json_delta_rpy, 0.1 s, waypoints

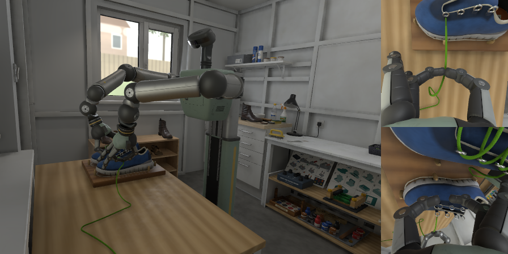R 562 -65 889, -38 22 -90, -90 -28 32, 16, tips 0 -18 129, 23 102 129, 0 16 131, -23 103 129. L 571 124 900, -4 -40 -92, -100 9 0, 0, tips 0 9 130, 23 -89 140, 0 -5 132, -23 -77 145. Base. Camera 876 1026 1216, -58 -80 -17, -82 58 5

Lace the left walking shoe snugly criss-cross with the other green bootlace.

{"right": {"position": {"x": 0.0, "y": 0.1, "z": 0.0}, "rotation": {"roll": 0.3, "pitch": 0.3, "yaw": 0.0}, "thumb": {"thumb_x": 0.0, "thumb_y": 0.1, "thumb_z": 0.0}, "index": {"index_x": 0.0, "index_y": 0.1, "index_z": -0.1}, "middle": {"middle_x": 0.0, "middle_y": 0.2, "middle_z": 0.2}, "ring": {"ring_x": 0.0, "ring_y": 0.1, "ring_z": -0.6}}, "left": {"position": {"x": -0.2, "y": -13.7, "z": -3.9}, "rotation": {"roll": 0.4, "pitch": 0.1, "yaw": 0.3}, "thumb": {"thumb_x": 0.0, "thumb_y": -5.1, "thumb_z": -3.1}, "index": {"index_x": 0.0, "index_y": -0.5, "index_z": -0.4}, "middle": {"middle_x": 0.0, "middle_y": 9.1, "middle_z": -6.1}, "ring": {"ring_x": 0.0, "ring_y": -0.9, "ring_z": 0.1}}, "base": {"forward": 0.1, "left": 0.0, "turn_left": 0.0}}
